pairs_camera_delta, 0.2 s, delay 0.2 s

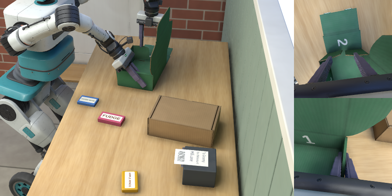R -14 -65 1960, 63 73 27, -29 55 -79, 10. L 14 -255 2131, -4 82 57, 95 20 -22, 74. Base. Camera 1869, 1 -82 -57

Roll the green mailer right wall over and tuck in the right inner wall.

R: position x=+7 y=+1 z=-5 rotation rx=-3.8 ry=+7.0 rz=-8.5 grip=-3 | L: position x=+0 y=+15 z=+11 rotation rx=+0.4 ry=-0.7 rz=+1.3 grip=+2 | base forward=+0 left=+0 turn_left=+0.0
